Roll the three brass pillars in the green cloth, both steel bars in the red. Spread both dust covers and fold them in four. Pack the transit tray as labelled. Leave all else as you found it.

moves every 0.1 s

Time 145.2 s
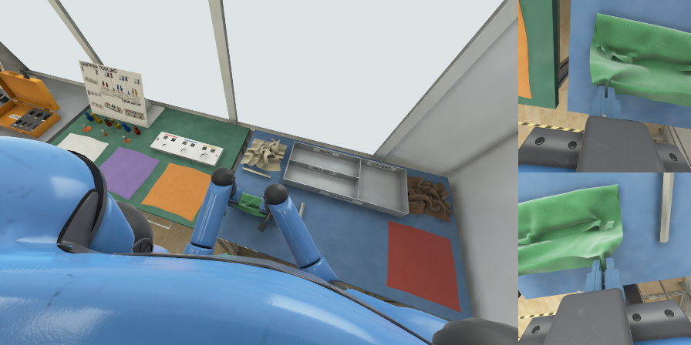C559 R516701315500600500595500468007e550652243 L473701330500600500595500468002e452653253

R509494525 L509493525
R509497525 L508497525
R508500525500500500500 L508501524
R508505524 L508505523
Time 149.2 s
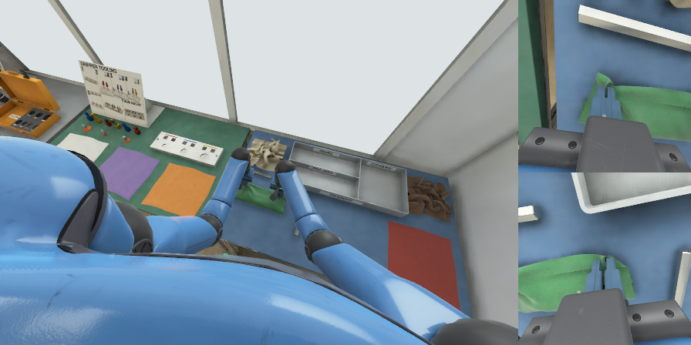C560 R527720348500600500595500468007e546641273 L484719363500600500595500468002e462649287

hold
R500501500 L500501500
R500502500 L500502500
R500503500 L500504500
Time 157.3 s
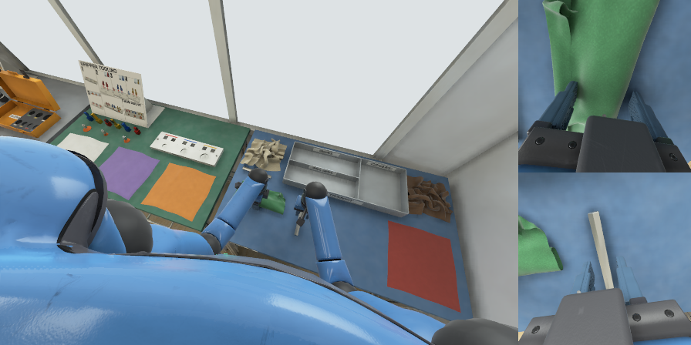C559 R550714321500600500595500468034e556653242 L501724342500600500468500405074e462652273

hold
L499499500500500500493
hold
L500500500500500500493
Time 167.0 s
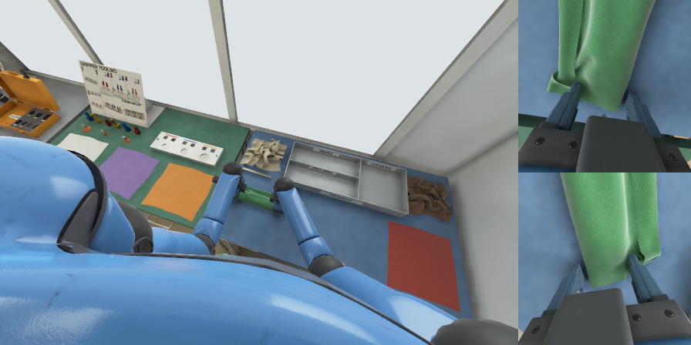C560 R525724332500600499532501595066e549648258 L476724349500600500468500405066e457653272

hold
R500500500500500500489 L500500500500500500490
hold
hold
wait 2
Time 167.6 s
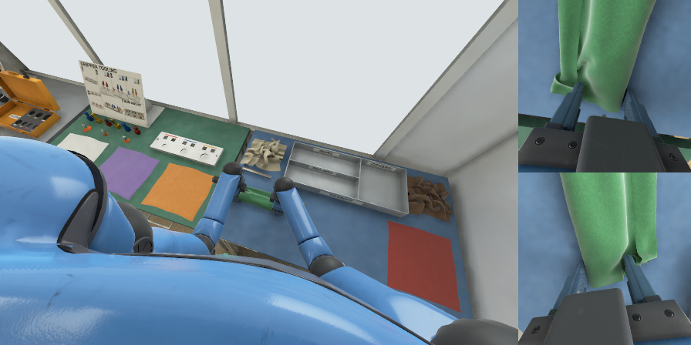C560 R525724332500600499532501595055e549648258 L476724349500600500468500405056e457653273

hold
R500499499500500500490 L500500500500500500490
hold
R500500500 L500500500500500500497
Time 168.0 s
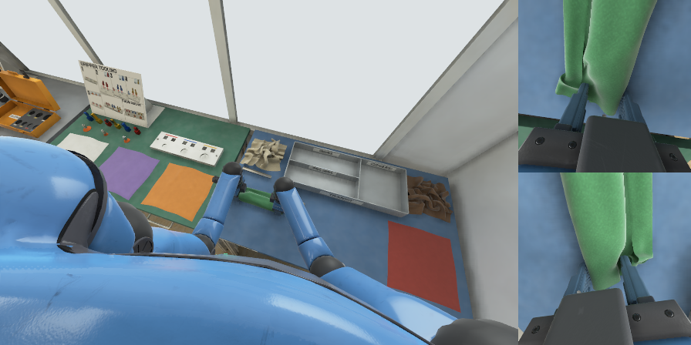C560 R525724332500600499532501595045e549648257 L476724349500600500468500405046e457653273

hold
hold
hold
hold
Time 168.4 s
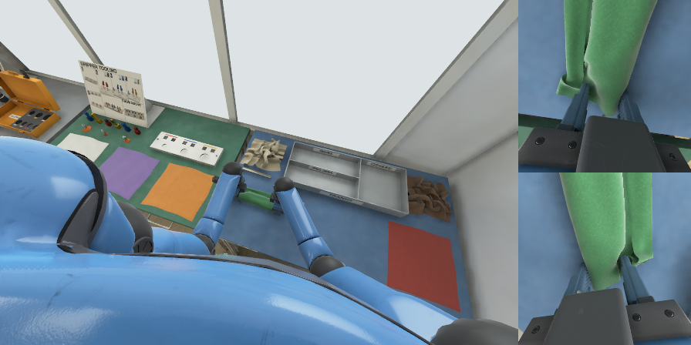C560 R525724332500600499532501595045e549648257 L476724349500600500468500405043e457653273

hold
L500499500500500500503
hold
hold
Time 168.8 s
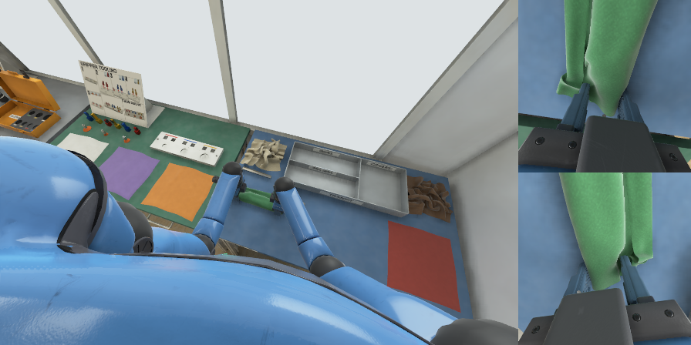C560 R525724332500600499532501595045e549648257 L476724349500600500468500405043e457653273

hold
L500500500500500500503
L500500500500500500497
hold
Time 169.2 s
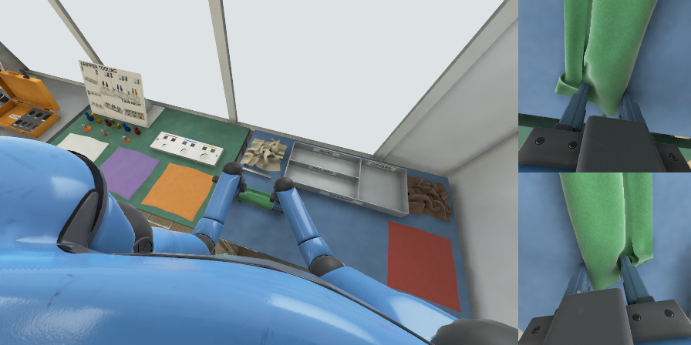C560 R525724332500600499532501595045e549648257 L476724349500600500468500405045e457653273

L500500500500500500490
hold
L500500499500500500510
hold
hold
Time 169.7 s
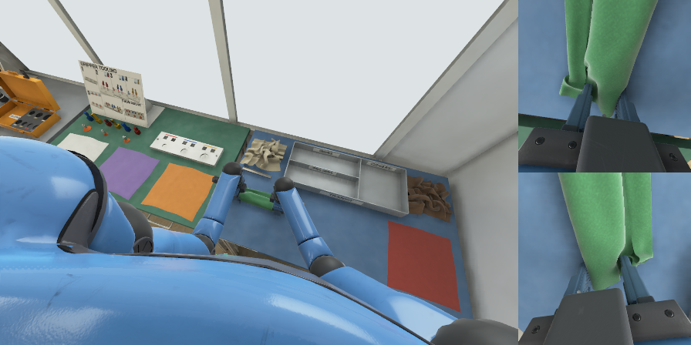C560 R525724332500600499532501595045e549648257 L476724349500600500468500405035e457653272

hold
hold
hold
hold
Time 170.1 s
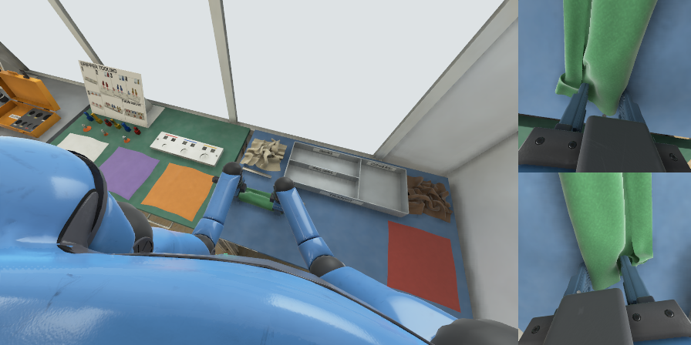C560 R525724332500600499532501595045e549648257 L476724349500600500468500405045e457653272

hold
hold
hold
hold
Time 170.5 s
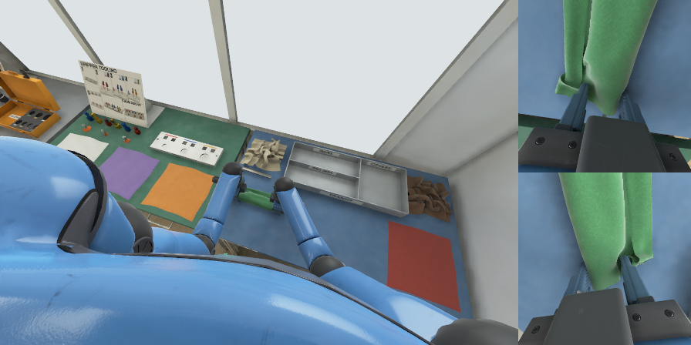C560 R525724332500600499532501595045e549648257 L476724349500600500468500405045e457653272

hold
hold
hold
hold
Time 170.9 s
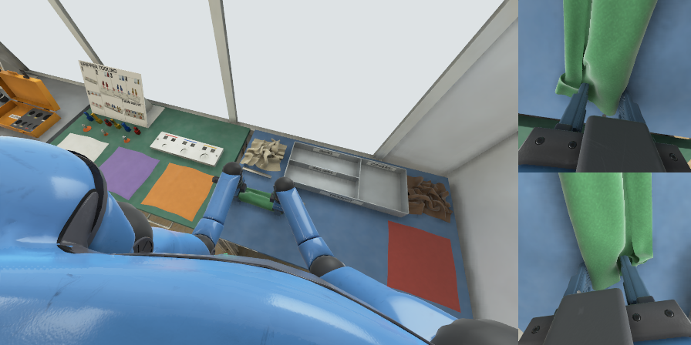C560 R525724332500600499532501595045e549648257 L476724349500600500468500405045e457653272

hold
hold
hold
hold
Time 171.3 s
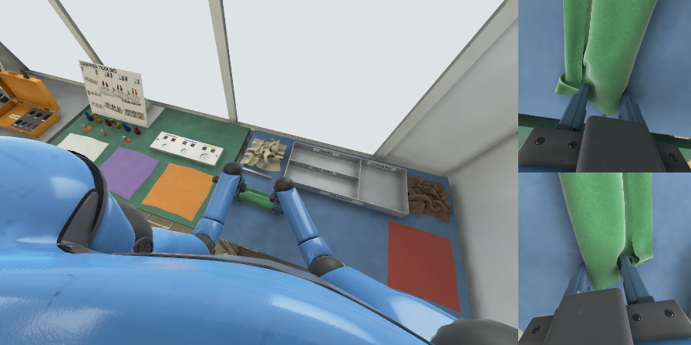C560 R525724332500600499532501595045e549648257 L476724349500600500468500405045e457653272

hold
hold
hold
hold
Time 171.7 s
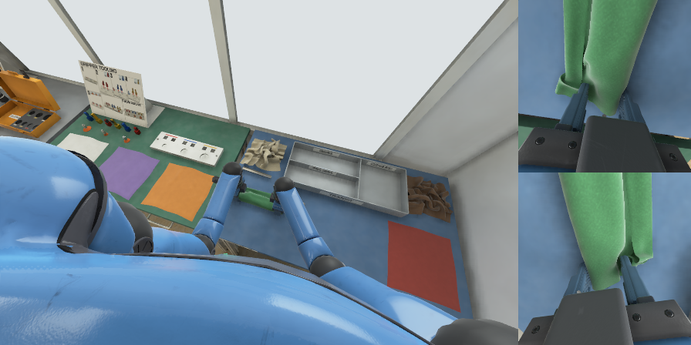C560 R525724332500600499532501595045e549648257 L476724349500600500468500405045e457653272

hold
hold
hold
hold
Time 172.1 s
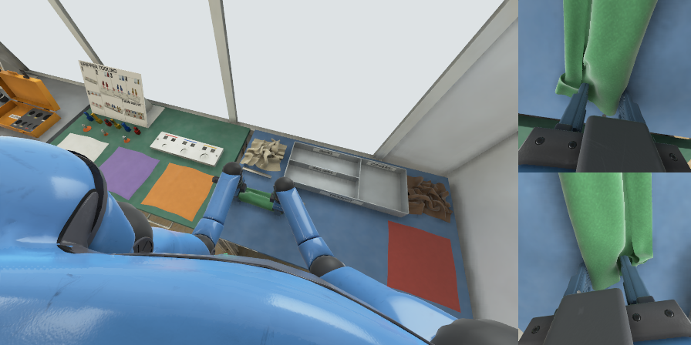C560 R525724332500600499532501595045e549648257 L476724349500600500468500405045e457653272

hold
hold
hold
hold
hold
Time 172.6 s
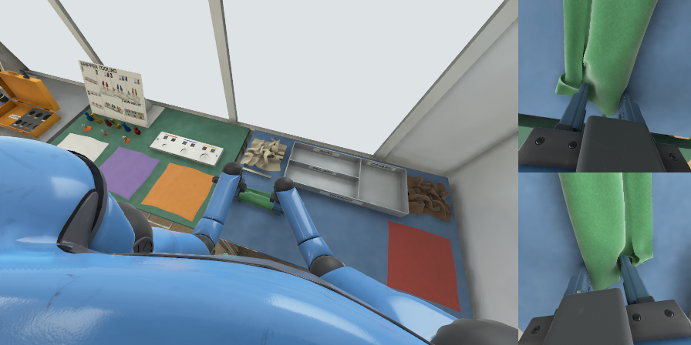C560 R525724332500600499532501595045e549648257 L476724349500600500468500405045e457653272

hold
R500500500500500500490 L500500500500500500490
hold
hold
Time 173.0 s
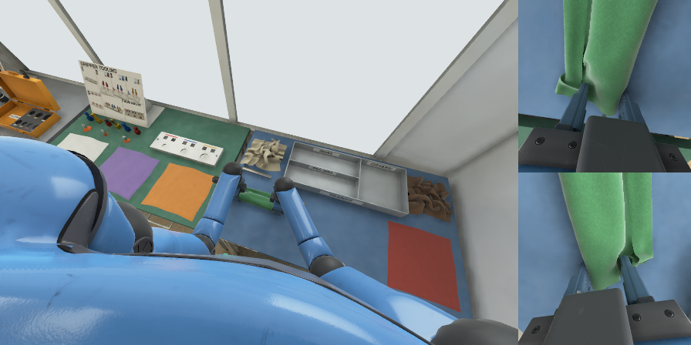C560 R525724332500600499532501595043e549648258 L476724349500600500468500405045e457653273

hold
R500500500500500500497
L500500500500500500497
hold
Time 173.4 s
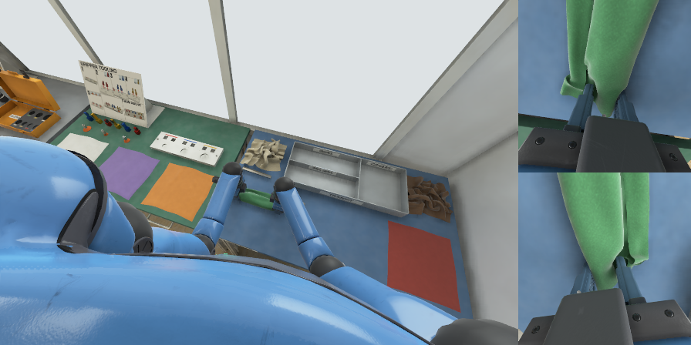C560 R525724332500600499532500595033e549648258 L476724349500600500468500405033e457653272

hold
R500500499500500500490 L500500500500500500490
R500500499500500500490 L500500500500500500490
R500500500500500500490 L500500500500500500490
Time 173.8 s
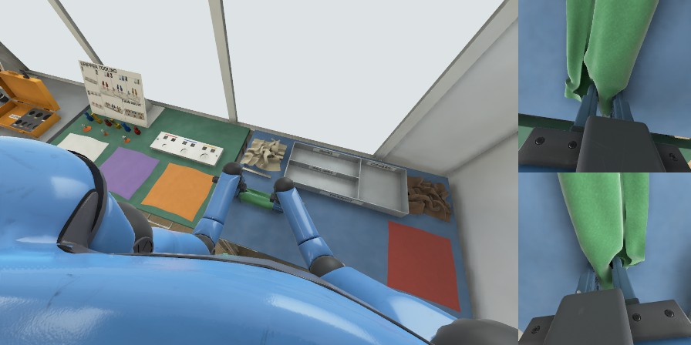C560 R525724332500600500532500595023e549648257 L476724349500600500468500405023e457653272

R500500500500500500490 L499500500500500500490
R500500500500500500490 L499500500500500500490
hold
hold
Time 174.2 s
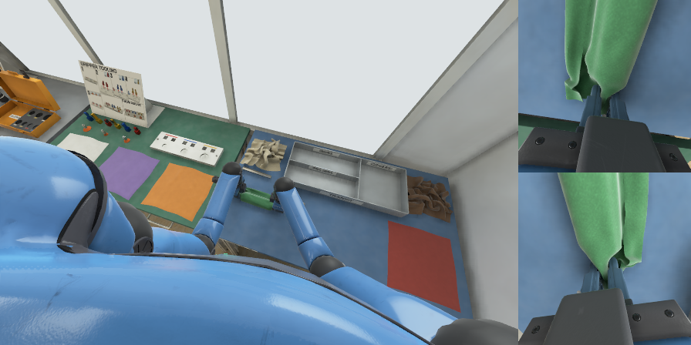C560 R525724332500600500532500595014e549648257 L476724349500600500468500405013e457653273

R500500499500500500493 L500500499500500500493
R500500499500500500493 L500500499500500500493
hold
R501500500
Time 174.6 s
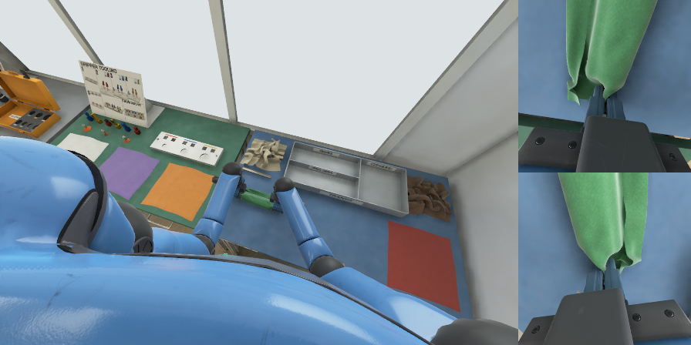C559 R525724332500600500532500595007e549649257 L476724349500600500468501405007e457653272

hold
hold
hold
hold
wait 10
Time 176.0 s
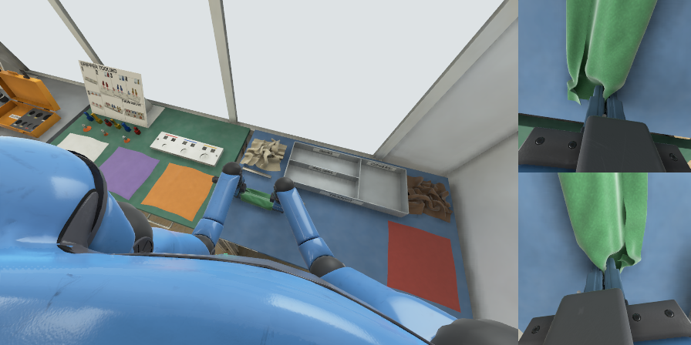C559 R525724332500600500532500595007e549649257 L476724349500600500468501405007e457653272

hold
hold
hold
hold
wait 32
